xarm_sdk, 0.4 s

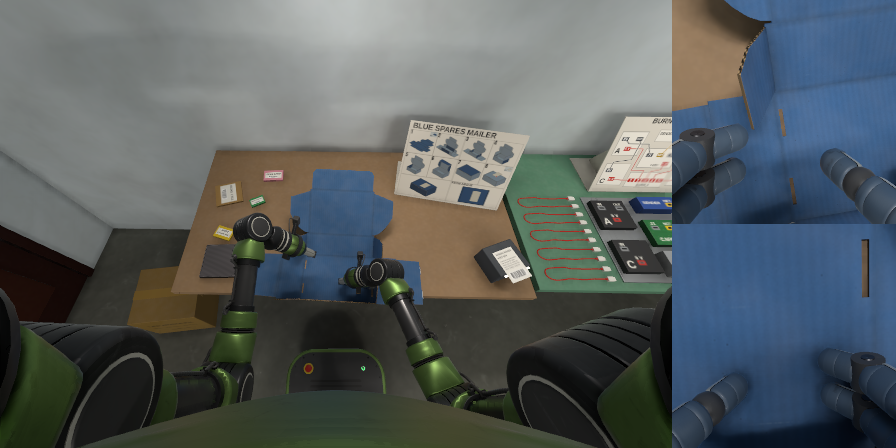R 392 -74 841, 17 -4 -98, -2 -100 3, 43, tips 0 -31 145, 12 29 147, -12 29 146. L 458 116 964, 26 -9 -96, -30 -95 1, 44, tips 0 31 146, 12 -30 146, -12 -30 147. Base. Head 0 60. Camera 95 -1 1771, 50 0 -87, 0 -100 0
right.set_servo_cartesian([391.9, -74.0, 841.1, 178.2, -10.0, -1.1])
right.set_gripper_position(288)
right.move_thumb(0.0, -30.7, 145.4)
right.move_index(11.5, 28.7, 146.8)
right.move_middle(-11.5, 29.5, 146.4)
left.set_servo_cartesian([458.1, 116.4, 963.8, 179.3, -15.9, -17.1])
left.set_gripper_position(298)
left.move_thumb(0.0, 31.1, 146.0)
left.move_index(11.5, -29.9, 146.5)
left.move_middle(-11.5, -30.4, 146.8)
base.move(0.0, 0.0, 0.0)
head.move(-0.1, 60.1)

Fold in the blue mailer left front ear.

right.set_servo_cartesian([388.7, -74.3, 829.2, 176.9, -9.6, -0.7])
right.set_gripper_position(404)
right.move_thumb(0.0, -46.0, 147.5)
right.move_index(11.5, 28.4, 146.7)
right.move_middle(-11.5, 32.5, 147.5)
left.set_servo_cartesian([451.2, 140.7, 962.7, 174.0, -14.3, -6.6])
left.set_gripper_position(301)
left.move_thumb(0.0, 31.3, 146.0)
left.move_index(11.5, -30.3, 146.4)
left.move_middle(-11.5, -30.9, 146.8)
base.move(0.1, 0.0, 0.0)
